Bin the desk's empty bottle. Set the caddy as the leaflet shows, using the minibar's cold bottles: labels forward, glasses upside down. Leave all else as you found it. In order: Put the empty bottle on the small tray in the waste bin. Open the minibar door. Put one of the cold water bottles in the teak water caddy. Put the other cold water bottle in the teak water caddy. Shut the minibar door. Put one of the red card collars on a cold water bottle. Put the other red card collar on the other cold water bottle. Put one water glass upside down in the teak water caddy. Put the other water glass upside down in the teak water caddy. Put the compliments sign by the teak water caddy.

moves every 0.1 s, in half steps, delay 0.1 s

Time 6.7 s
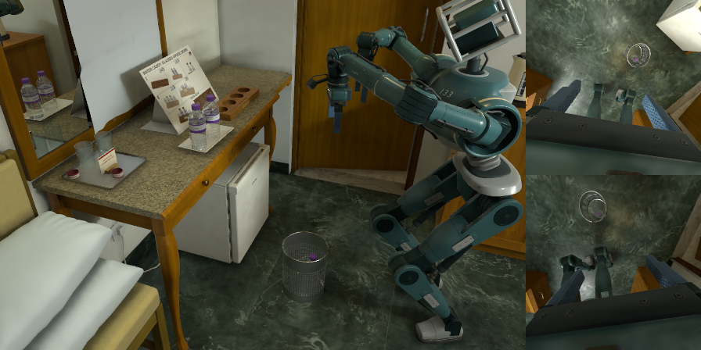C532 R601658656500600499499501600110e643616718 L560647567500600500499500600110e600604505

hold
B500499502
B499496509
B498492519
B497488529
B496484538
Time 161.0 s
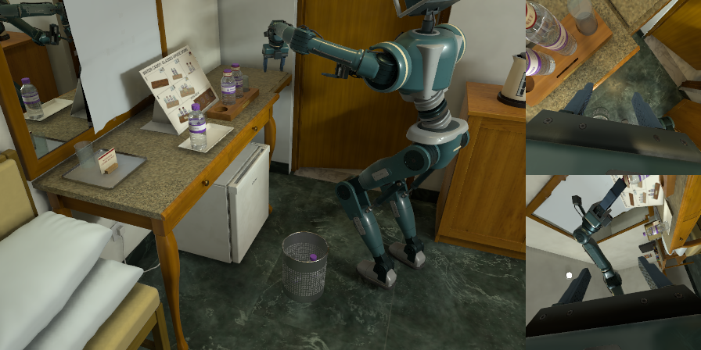C532 R574647733413473458486594469085e694679763 L514660745491596528596501528070e540603657

B478519503
B470524504
B464529504
B460532505
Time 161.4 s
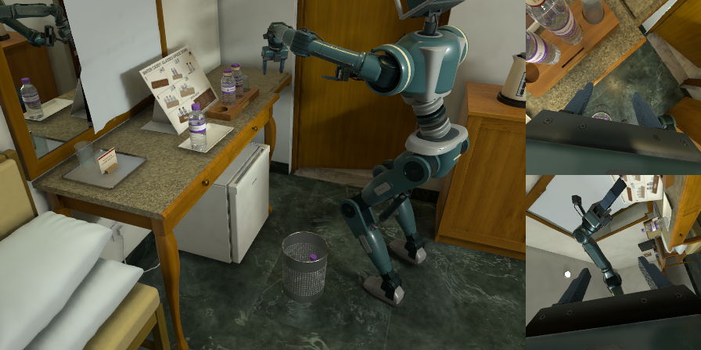C532 R573647722414473457486594468085e693679753 L513660733491596528596500529070e540603646

B457535506
B455536506
B455536506
B455535505
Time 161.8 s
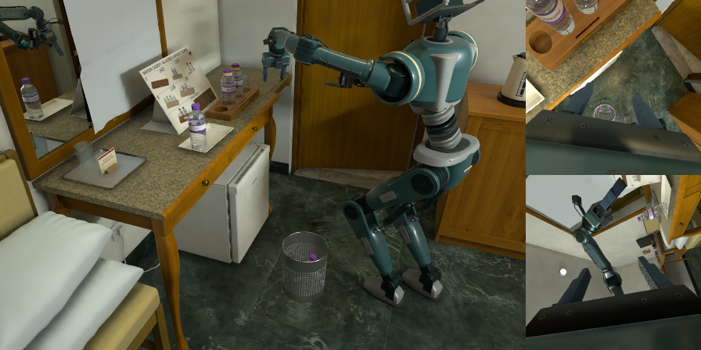C532 R574647698414473456487594468085e693679731 L514660708491596528595500530070e542603622

B458534505
B462530505
B468526505
B474521504
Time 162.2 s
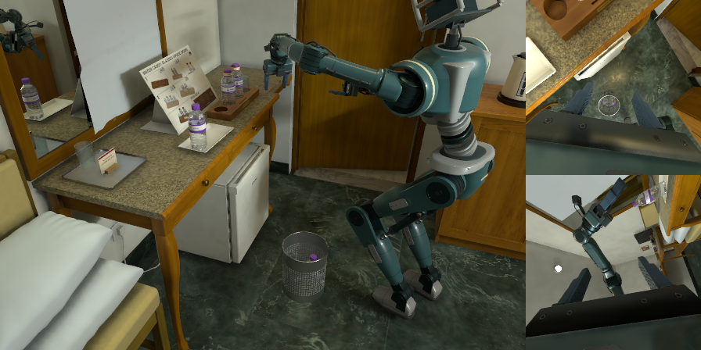C532 R575647674415473455487594468085e694679709 L515660683490596528595500532070e544603597

B481516502
B489509501
B496503500
B499502500
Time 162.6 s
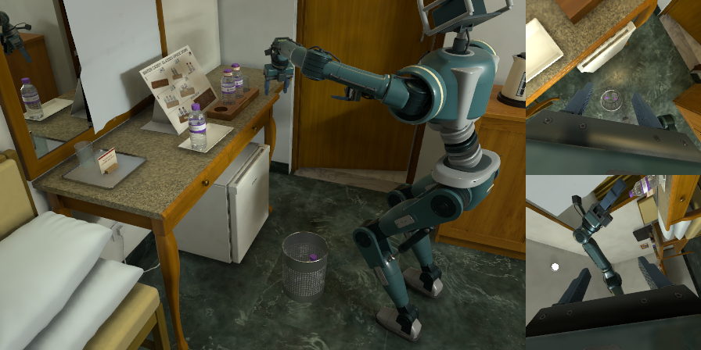C532 R576647662415473454487594468085e694679698 L515660671490595528595500533070e546603585

B500504501
B499508501
B499512501
B498515500
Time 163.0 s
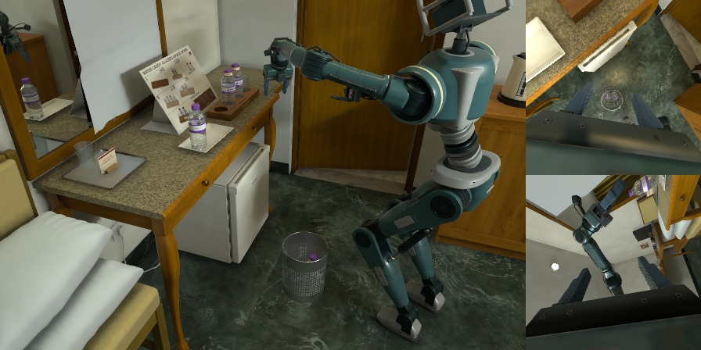C532 R575647661415473454488594468085e693679697 L514660669490596528594500533070e545603584

B498517501
B497520501
B497523502
B497526502
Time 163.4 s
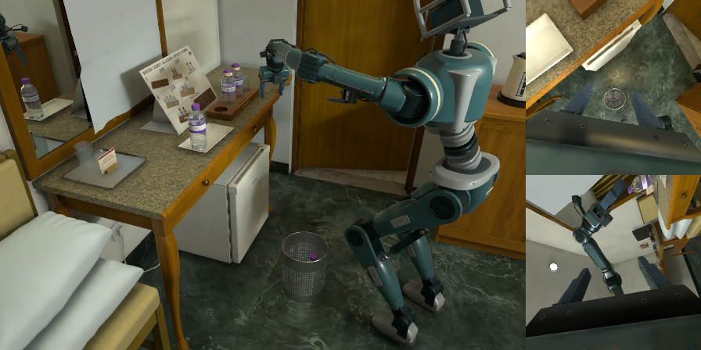C532 R570647655416473454488594468085e689679692 L510660664490596528594501533070e540603578

B497527502
B496530501
B496532501
B496534502
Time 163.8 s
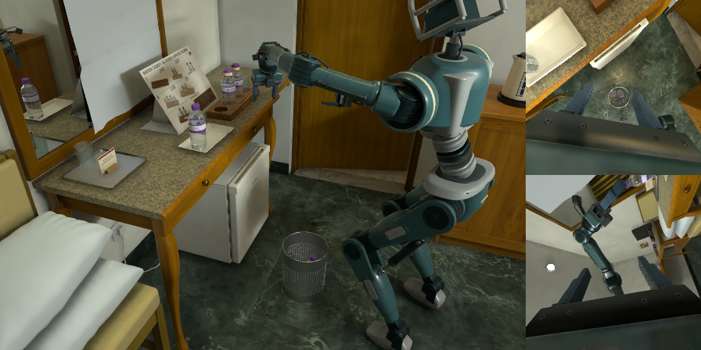C532 R563647646416473453488594468085e681679683 L502660654490596528594501533070e533603568

B496535503
B496537502
B495538502
B495539502
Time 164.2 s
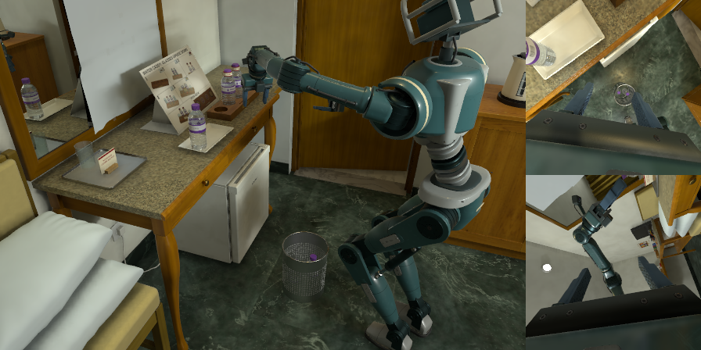C532 R553647633416473453488594468085e671679671 L493660641490596528594500534070e524603556

B495540503
B495541502
B495541502
B495541502
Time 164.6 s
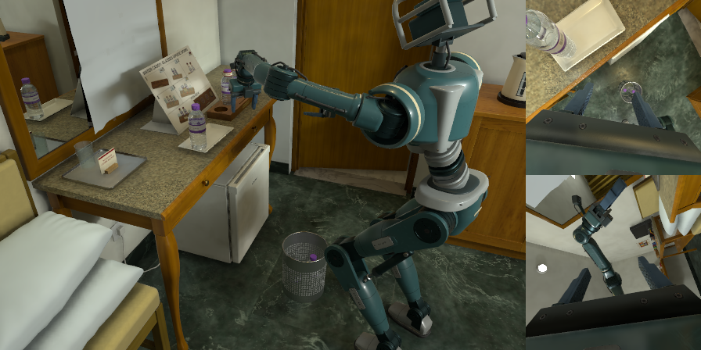C532 R543647619416473452488594468085e661679658 L482660627489596527594500535070e514603541

B495541503
B495541503
B495540503
B496540502
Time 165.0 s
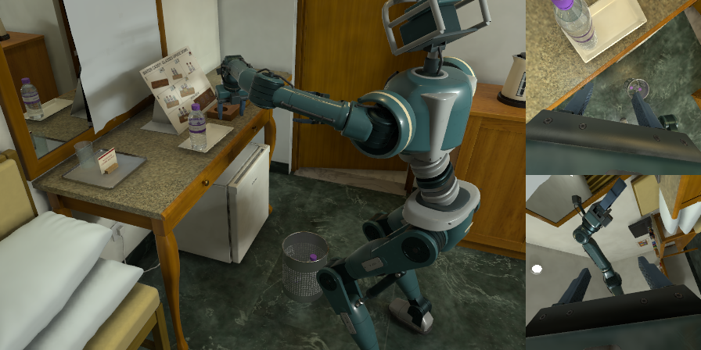C532 R532647604417473452489594468085e650679644 L471660611489596527594500535070e504603527

B496538502
B496537502
B495536502
B496534502
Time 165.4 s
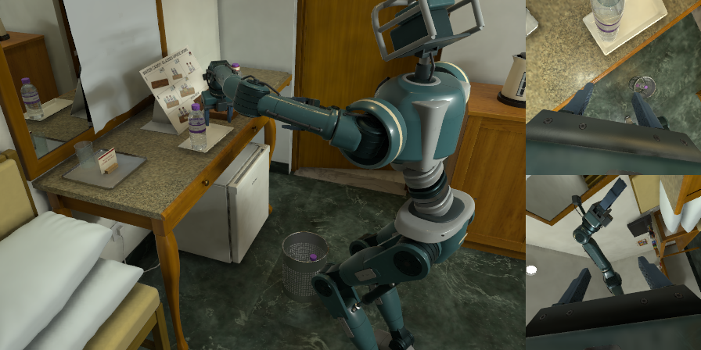C532 R522647591417473451489594467085e639679631 L461660597489596527593500536070e495603513

B496532502
B497530502
B497528502
B497525501
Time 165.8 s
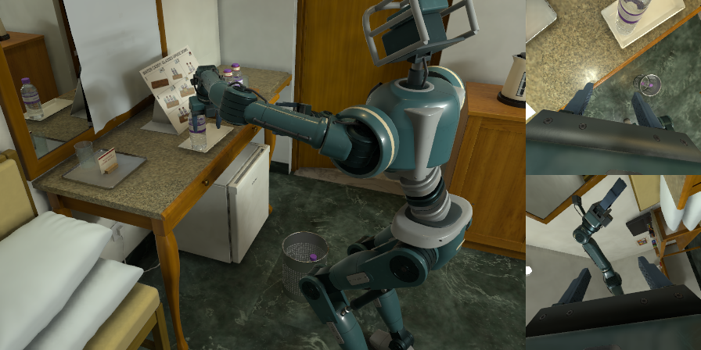C532 R513647579417473451489594467085e631679620 L453660585489596527593500536070e487603501

B497523501
B497520501
B498517501
B498514501
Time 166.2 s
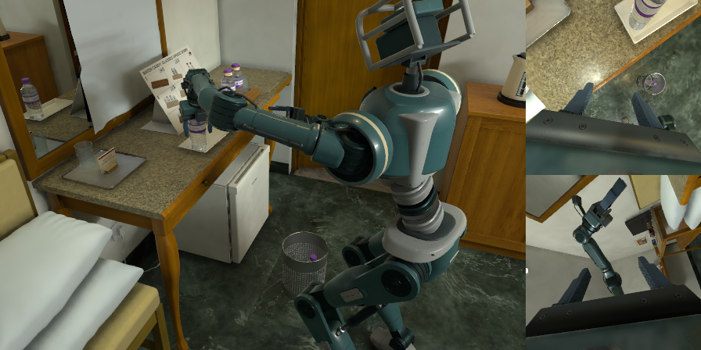C532 R507647571418473450489594467085e625679612 L447660577489596527593500537070e481603492

B499512501
B499509501
B500505500
hold
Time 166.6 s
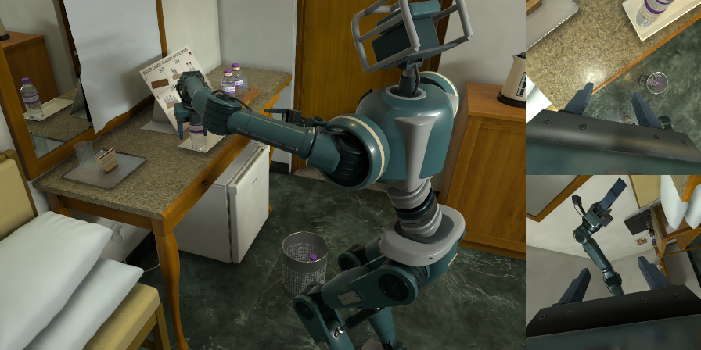C532 R504647566418473450489594467085e621679608 L443660572489596527593500537070e478603488

B504503500
B512507502
B523512503
B533517503
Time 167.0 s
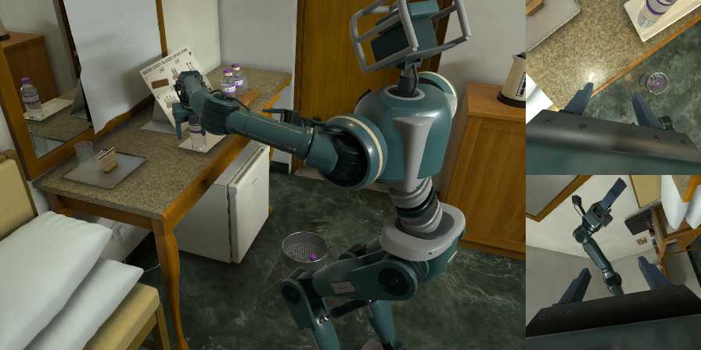C532 R502647566418473450489594467085e619679608 L441660572488596527593501537070e476603488

B541522503
B547526504
B553529505
B557531505
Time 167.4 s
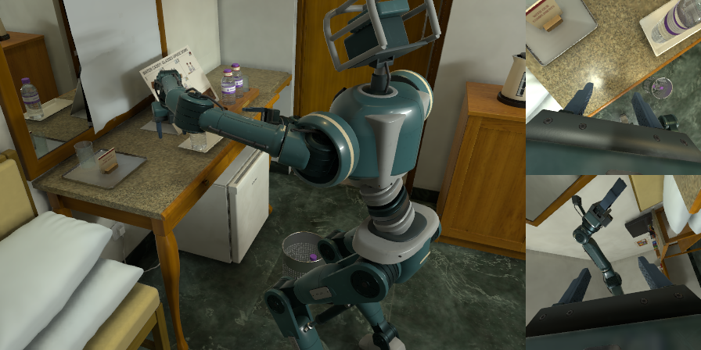C532 R484647570418473449489594467085e600679613 L423660575488596527592501538070e458603491

B560532505
B561533506
B562533506
B561533506
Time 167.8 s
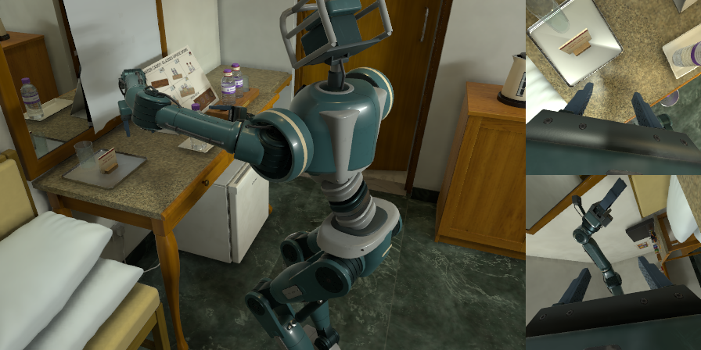C532 R456647574419473448490594467085e571679619 L395660579488596527592501540070e431603495

B557531505
B552528505
B546524504
B540521503
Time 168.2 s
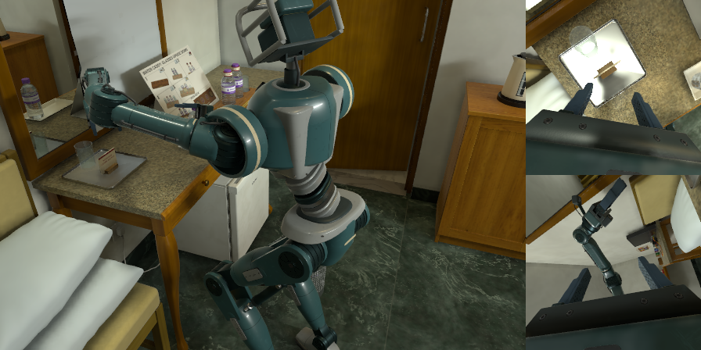C532 R427647579420473447491594467085e543679625 L367660582488596527591500541070e405603499

B532517503
B522512502
B513507501
hold
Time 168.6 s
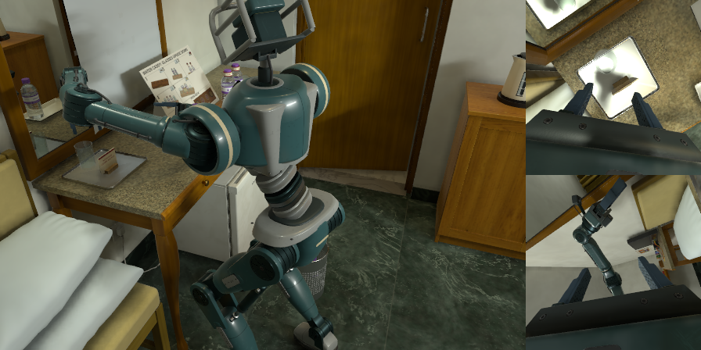C532 R411647581420473446491594467085e526679629 L350660584488596527591500542070e389603501

hold
hold
hold
hold
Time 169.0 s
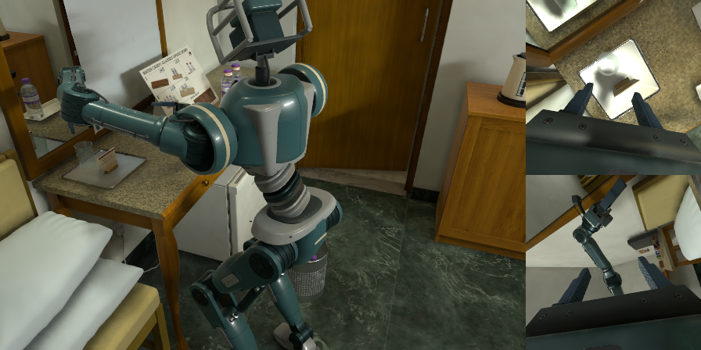C532 R411647581420473446491594467085e525679629 L350660584487596527591500542070e388603502

L495510503503498501515
L487524509507496503500
L475544514513492506500
L469554518517490508500
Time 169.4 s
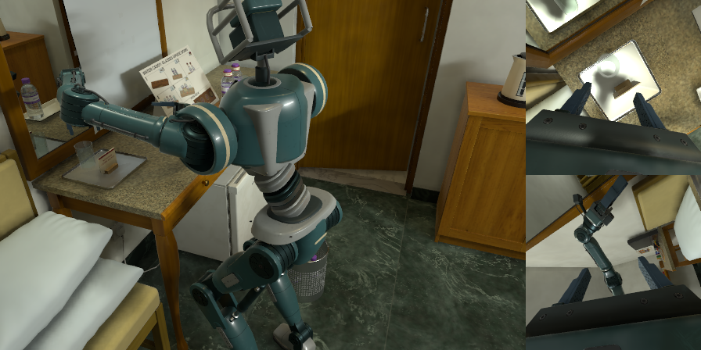C532 R411647581420473446491594467085e525679629 L348662585486595528590500543080e388604502

L472548516514492507500
L482532512510494505500
L491514508
L497506502
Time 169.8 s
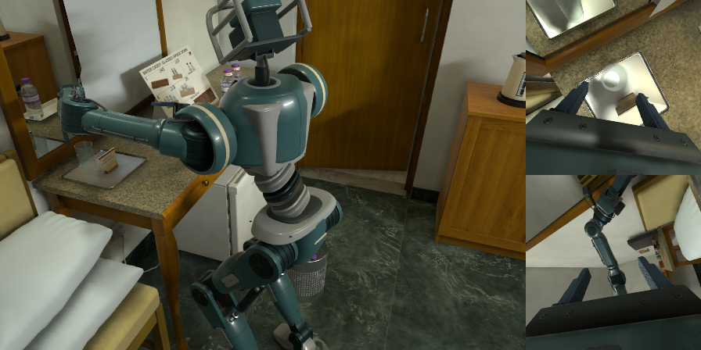C532 R410647581420473446491594467085e525679629 L343672588480591536588500548085e387610501

hold
hold
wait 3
L499508506
L495518510
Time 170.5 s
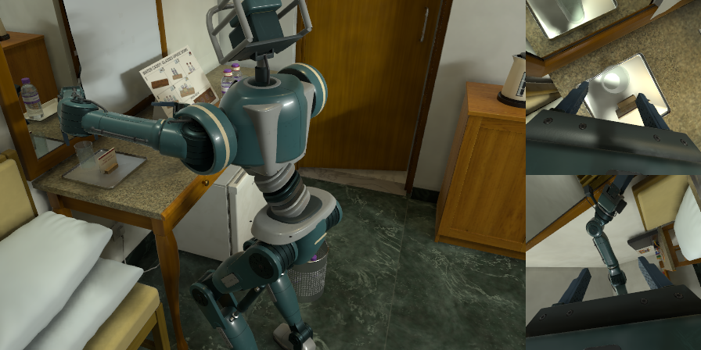C532 R410647581420473446491594467085e525679629 L342672588479591537587500549085e387611502

L492530517
L490538521
L490542521e506524532
L490540518e507522529
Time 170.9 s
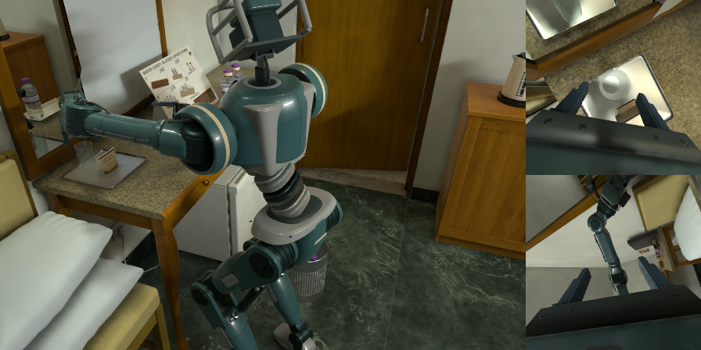C532 R410647581420473446491594467085e525679629 L341678591479591537587500548085e387615506

L491536515e506524527
L493534514e506524524
L493528512e506520520
L497524509502500499500e504516517
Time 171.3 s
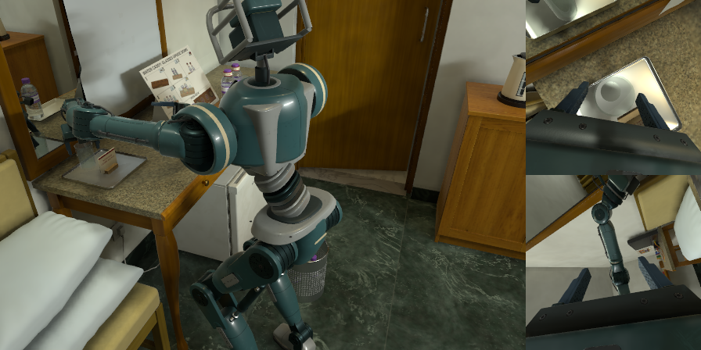C532 R410647581420473446491594467085e525679629 L339686595480591537587500549085e388620512

L496514505
L499504503
hold
L500500500500500500467
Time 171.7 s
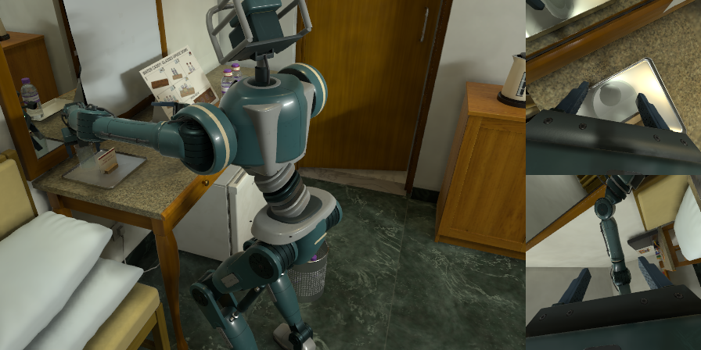C532 R410647581420473446491594467085e525679629 L338689596480591537587499548085e389622514

hold
hold
hold
hold
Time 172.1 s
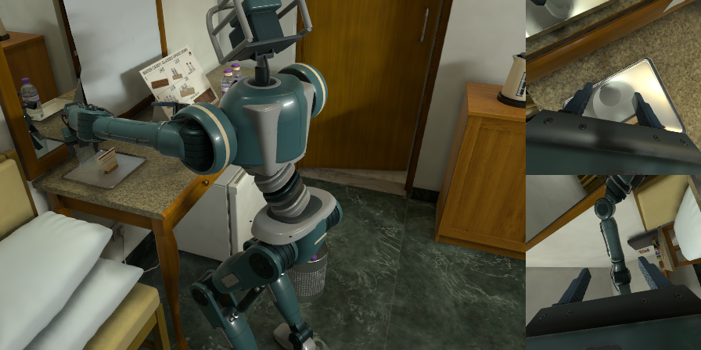C532 R410647581420473446491594467085e525679629 L338689596480591537587499548066e389622514

hold
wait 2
R506494506503500501500 L500488500
R515486512507500503500 L500472500
R528474525510500505500 L506446501502498499500
